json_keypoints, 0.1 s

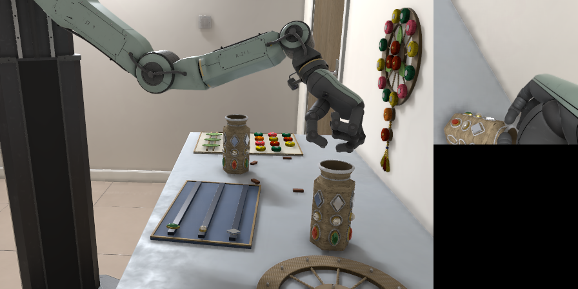R 703 436 181, 32 -52 -79, 70 69 -17, 7, tips 22 38 129, 24 74 131, 8 53 89, -14 48 79. Camera 1261 -188 431, -82 50 -29, 52 85 1
{"arm": {"points": [664.3, 497.6, 276.5, 693.5, 426.4, 183.5, 712.1, 444.7, 179.1], "thumb": [22.1, 38.0, 128.6], "index": [23.6, 74.5, 130.8], "middle": [8.3, 52.7, 89.0], "ring": [-13.6, 48.5, 79.3]}}

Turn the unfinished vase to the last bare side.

{"arm": {"points": [679.5, 482.9, 291.7, 699.0, 423.0, 188.8, 718.6, 440.4, 185.7], "thumb": [22.0, 38.1, 128.6], "index": [23.5, 74.2, 130.8], "middle": [8.3, 52.8, 89.2], "ring": [-13.7, 48.8, 78.8]}}
